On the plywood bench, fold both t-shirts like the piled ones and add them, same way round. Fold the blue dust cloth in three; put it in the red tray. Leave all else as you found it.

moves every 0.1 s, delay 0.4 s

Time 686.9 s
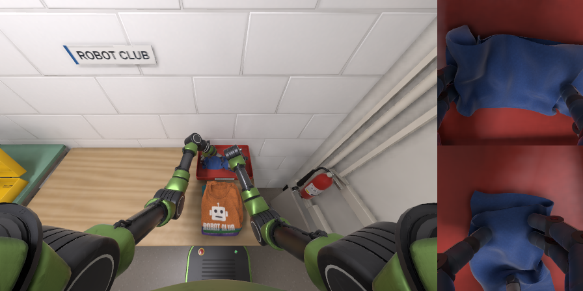C552 R530710371500600500470500404040t500471645i512528647m488528647e551654271 L497708376513599500599487501115t500566645i512435646m488435647e458646291 E500552

hold
Li500500501
Rt500500501
hold
hold
R500501500
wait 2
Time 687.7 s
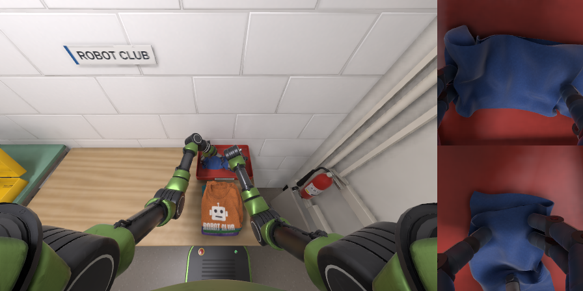C552 R530710371500600500470500405040t500471646i512528647m488528646e551654272 L498709377512599500599488502115t500566645i512434647m488434646e458646292 E500552

hold
Rt500499500 Li500501500m500501501
Rt500499499
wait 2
R500500499 Lm500502500
Ri500500499 Li500500499
Rm500500501
Rt500499501
R501500500
R502501501500499500500 Li500500501
R504501502500497500500m500501500
R505501503500496500500
R506501504500495500500
R506501504500495499500
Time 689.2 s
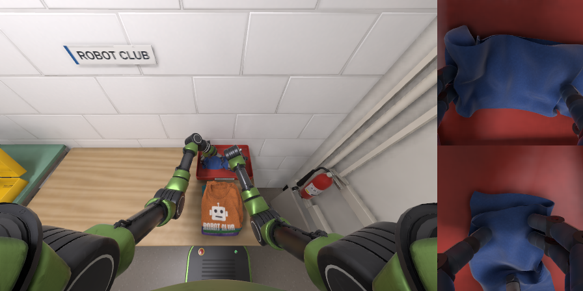C552 R530710371500600500470500404040t500471645i512528646m488528647e551654272 L498709377512599500599488501115t500566645i512434646m488434646e459646292 E500552

R506501504500495499500
R506501504500496500500 L500502499
R507501504500496500500
R507501504500496500500
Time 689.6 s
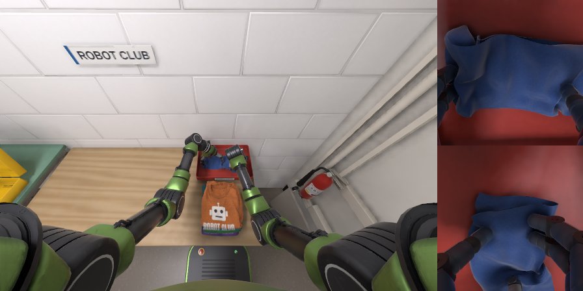C552 R531710372499600500474500404040t500471646i512528646m488528647e551654272 L498709377512599500599488501115t500566645i512434647m488434646e459646292 E500552

R506501504500495500500m500499499
R506501504500495500500 L500501499m500502501
R506501504500495500500t500498500
R507501504500496499500
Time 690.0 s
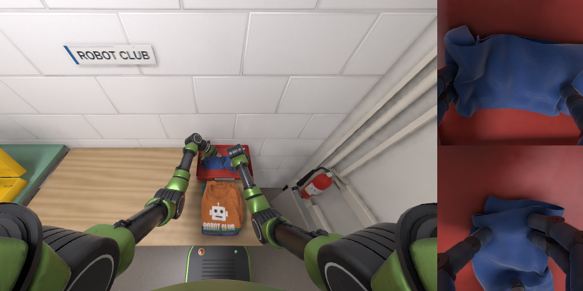C552 R533710374500600500479500402040t500471646i512528646m488529647e552654273 L498709377512599500599488501115t500566645i512434647m488434646e459646292 E500552

R507501504500496499500
R507500504500495499500i500500501m500500501
R506500504501496500500t500498501
R504501503501497500500
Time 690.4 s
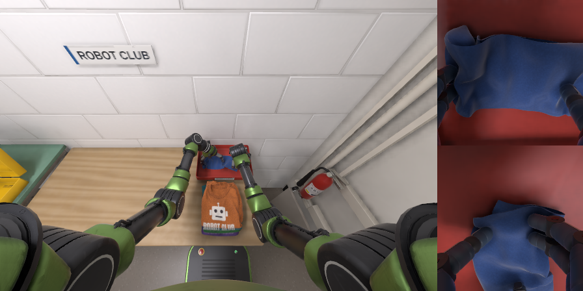C552 R535710375500600500485500401039t500472645i512528646m488528646e553654274 L498709377512599500599488501115t500566645i512434647m488434647e459646292 E500552

R503501502 Li500501499
Rt500499500i500499500m500499500
hold
Ri500498500
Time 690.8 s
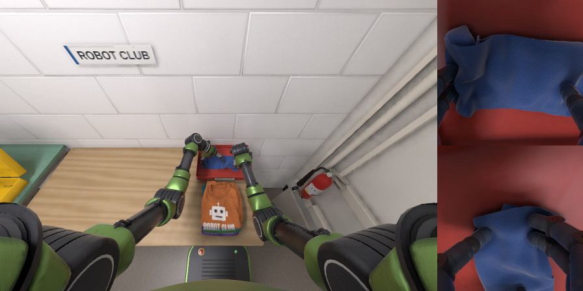C552 R537710376500600500489500401041t500470645i512529647m488528646e553654274 L498708377512599500599488501115t500566645i512434647m488434647e459646292 E500552

Rm500498500 Li500499501
Rt500500499
R501499500t500504499i500497499m500497499 L500499498t500491500i500511501m500509500
R501495500t500511497i500492498m500492498 L500495498500500500500t500488500i500512500m500512500
R501489500500499500500t500516496i500487497m500488497 L499488498t500488500i500512500m500512500
R501483500t500516495i500487497m500488497 L499480499500500501500t500488500i500511500m500512500
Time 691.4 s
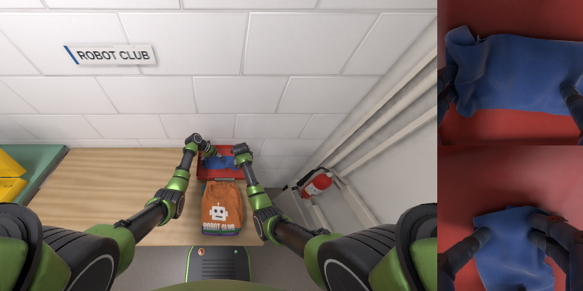C552 R537710377500600500490500401042t500470646i512529647m488528647e553654275 L498709377512599500599488501115t500566645i512434646m488435647e459646292 E500552

R501479499t500508498i500492499m500493499 L497475498501501503500t500488500i500512500m500512500
R501478499t500501501i500497500 L495473497502502504500t500488500i500512500m500512500
R502479500t500485505i500511503m500510503 L492474496504506505500t500488500i500512500m500512500
R504481501500500501500 L489477495506511505500t500488500i500512500m500512500
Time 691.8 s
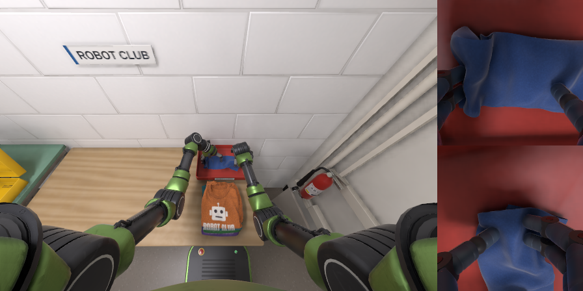C552 R538708376500600500491500400016t500485642i512518644m488518644e553654274 L497706376512599500599488501088t500553645i512448647m488448647e458646291 E500552

Rm500509502 L490485496505511504500t500488500i500512500m500512500
R502493500500500501500 L494492497t500489500i500512500m500512500
Rt500499500 Lt500496499i500503499m500503499
Lt500499500i500501500m500501500
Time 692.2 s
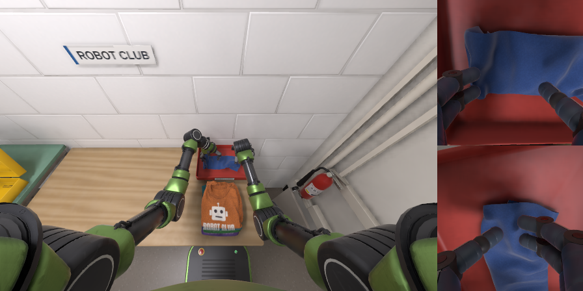C552 R538701377500600500491500400028t500477645i512522646m488522646e554653275 L495697376507600503600493495058t500538646i512462647m488462647e458647289 E500552

Lt500497500i500502500m500502500
Lt500490498i500508499m500508499
Lt500499500i500501500m500501500
R501498499 L498497498502503501500t500497500i500502500m500502500
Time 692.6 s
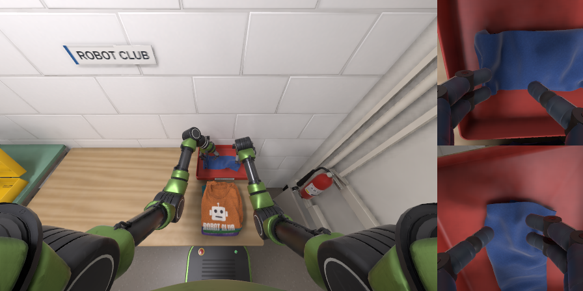C552 R539699377499600500491500400036t500473646i512526647m488525646e554653275 L493696375505600505599495489041t500529645i512471646m488471646e458648289 E500552

R502496499500500501500 L495494497504508502500t500504501i500499501m500499501
R503493500500500502500 L490490495508515504500
R504490500500500503500 L486487493511522507500
R505489501501500503500 L484486492514528509500
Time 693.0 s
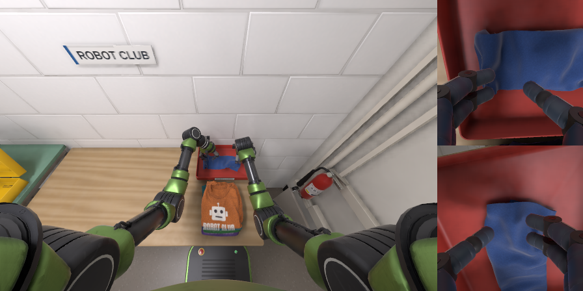C552 R539699377499600500491500400035t500473645i512526647m488526646e554653275 L493695375505600506599496488034t500525645i512474646m488474646e458648289 E500552

R505490501501500503500 L484487492516533510500
R504493500500500502500 L485490493517536511500
R503495500500500502500 L487493494518536512500
R502495501500500502500 L489495494519535514500
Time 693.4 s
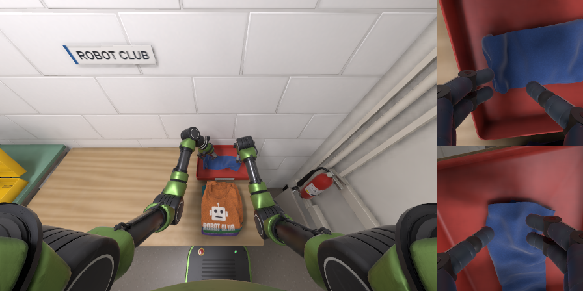C552 R540697377497600500491499400036t500473645i512526647m488526646e554653275 L490692374502599514596502471036t500527645i512474647m488474647e458649287 E500552

R502496501500500502500 L490496494520534516500
R502496501 L491496494519534518500
R502497500500500501500 L492496495518534520500
R501497501500500501500 L494497496515533521500
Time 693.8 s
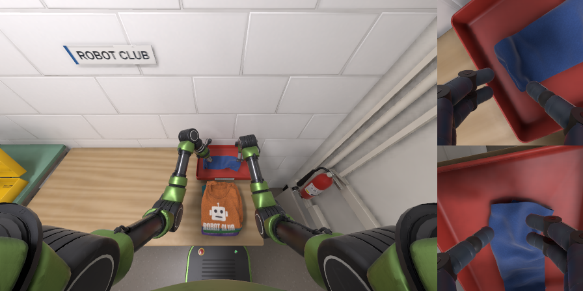C552 R541695378494600500491500400036t500473645i512526647m488526646e555653275 L485689373500594534576522439036t500527645i512474647m488474647e457651282 E500552

R501498501 L495498497512533523500
R501499501500500501500 L496499498508533524500
R500499501 L497499498504534526500
R500499501 L497499499500534526500
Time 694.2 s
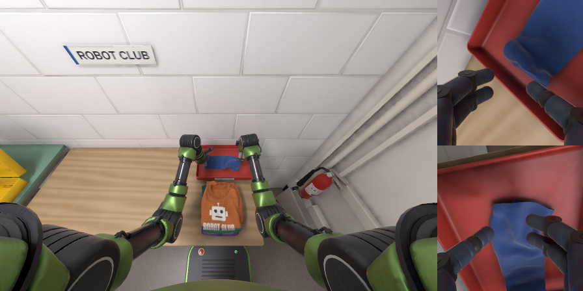C552 R542694378492600500491499400036t500473645i512526647m488526646e556653276 L482688372499584554541550424036t500527645i512474647m488474647e457654274 E500552

R499499501 L498499500498534525500
R499499501 L498500501496534524500
R498499501 L498499501495534523500
R497499501 L499499501493535522500
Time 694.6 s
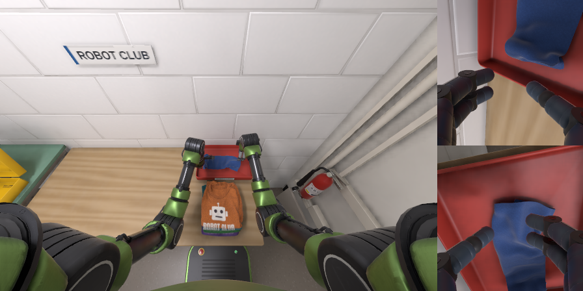C552 R542694379491600500491499400036t500473645i512526647m488526646e556653277 L481688372500578562495562422036t500527645i512474647m488474647e458656270 E500552

R497499501 L499498502493535521500
R497499501 L500498503492535520500
L500499503492536520500
R497499500 L501499503490536518500
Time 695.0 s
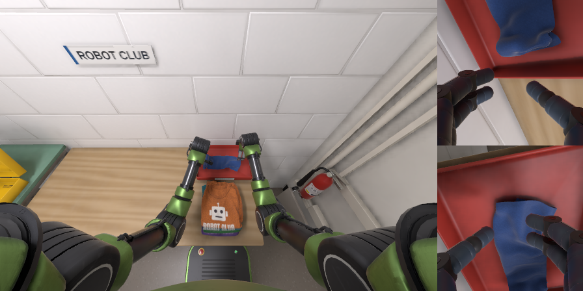C552 R541694380491600500491499400036t500473645i512526647m488526646e555653277 L480688372503581558445550433036t500527645i512474647m488474647e460655272 E500552

R497499500 L502500504487536517500
R497499500 L503499505485536515500
R497500501 L504500506484536513500
R497500501 L505500507483537510500
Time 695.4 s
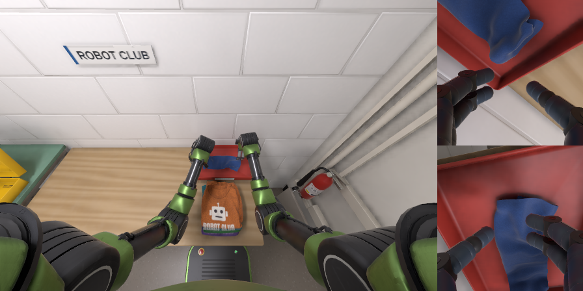C552 R540694380491600500491499400036t500473645i512526647m488526646e555652278 L480687373505586550416531455036t500527645i512474647m488474647e462654274 E500552

R497500500 L505500508483537509500
R497499500 L506500508485538507500
R497499500 L506501507487539506500
R496499501 L507501507491540504500
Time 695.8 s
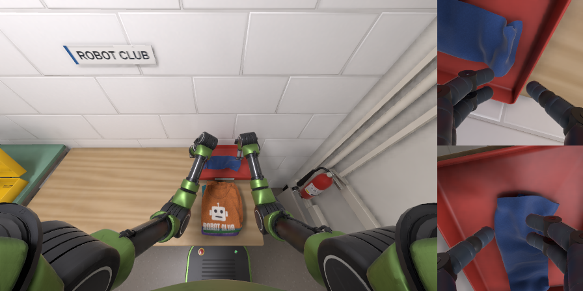C552 R539694381491600500491499400036t500473645i512526647m488526646e555652278 L481688375507595529401509495036t500527645i512474647m488474647e464651280 E500552

R496499501 L507502507495541504500
R495499501 L507503507498542503500
R495499501 L507504507499543502500
R495499502 L507505508500543502500
